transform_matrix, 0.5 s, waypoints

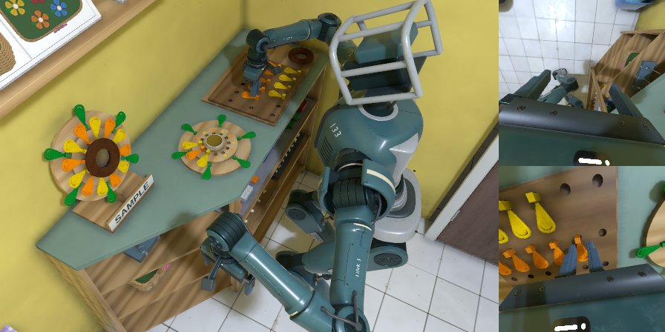R 406 -292 861, 1 1 -100, 20 98 1, 20. L 309 445 935, 0 -1 -100, 91 -40 0, 110. Base. Camera 192 827 1840, 12 -61 -78, -97 -23 3
right matrix: -0.979 0.203 0.009 0.406 0.203 0.979 0.007 -0.292 -0.007 0.009 -1.000 0.861; gripper: 0.020
left matrix: 0.404 0.915 0.000 0.309 0.915 -0.404 -0.011 0.445 -0.010 0.004 -1.000 0.935; gripper: 0.110
base: 0.000 0.000 0.000

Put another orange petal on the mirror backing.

right matrix: -0.978 0.207 0.005 0.403 0.207 0.978 0.006 -0.298 -0.003 0.007 -1.000 0.853
left matrix: 0.404 0.915 0.000 0.310 0.915 -0.404 -0.010 0.445 -0.009 0.004 -1.000 0.934
